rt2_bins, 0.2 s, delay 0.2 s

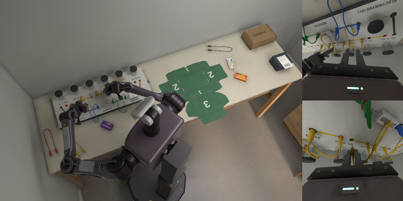R 628 -180 949, 64 0 -77, 0 100 0, 11. L 634 29 1016, 39 -51 -76, 79 61 0, 20. Base. Camera -222 353 2612, 28 -36 -89, -78 -62 0

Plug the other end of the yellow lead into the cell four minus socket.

0 128 128 128 128 128 128 255 128 128 128 128 128 128 209 128 128 128
